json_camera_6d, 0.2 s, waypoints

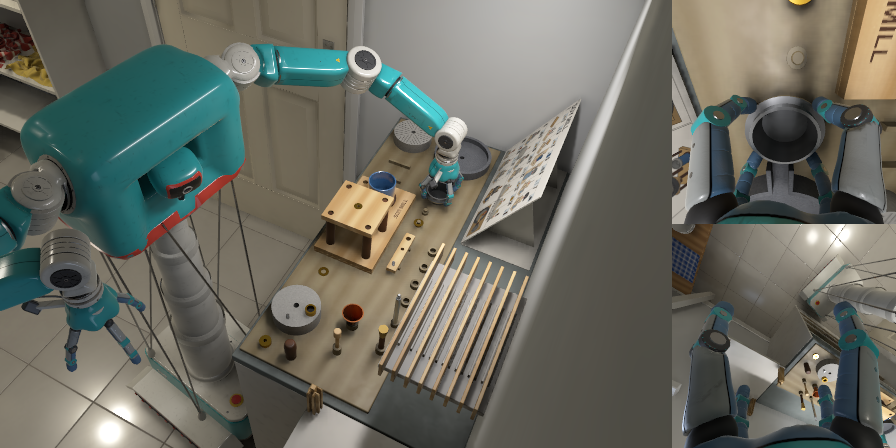R -392 190 1027, -1 65 76, 61 -60 52, 126, tips 0 -73 123, 72 0 123, 0 72 123, -72 0 123. L 298 -93 1719, -1 65 76, -95 22 -20, 80, tips 0 48 123, 46 0 123, 0 -45 123, -47 0 123. Base. Camera 1279, 1 -65 -76
{"right": {"position": [-0.392, 0.190, 1.027], "rotation": [-0.794, -0.469, 0.387, 0.608, -0.599, 0.521], "gripper": 0.126, "thumb": [0.000, -0.073, 0.123], "index": [0.072, 0.000, 0.123], "middle": [0.000, 0.072, 0.123], "ring": [-0.072, 0.000, 0.123]}, "left": {"position": [0.298, -0.093, 1.719], "rotation": [0.297, 0.724, -0.623, -0.955, 0.221, -0.199], "gripper": 0.080, "thumb": [0.000, 0.048, 0.123], "index": [0.046, 0.000, 0.123], "middle": [0.000, -0.045, 0.123], "ring": [-0.047, 0.000, 0.123]}, "base": [0.000, 0.000, 0.000]}

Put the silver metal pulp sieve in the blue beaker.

{"right": {"position": [-0.392, 0.190, 1.027], "rotation": [-0.794, -0.469, 0.387, 0.608, -0.599, 0.521], "gripper": 0.126, "thumb": [0.000, -0.073, 0.123], "index": [0.072, 0.000, 0.123], "middle": [0.000, 0.072, 0.123], "ring": [-0.072, 0.000, 0.123]}, "left": {"position": [0.298, -0.093, 1.719], "rotation": [0.297, 0.724, -0.623, -0.955, 0.221, -0.199], "gripper": 0.063, "thumb": [0.000, 0.033, 0.121], "index": [0.024, 0.000, 0.119], "middle": [0.000, -0.023, 0.119], "ring": [-0.024, 0.000, 0.119]}, "base": [0.000, 0.000, 0.000]}
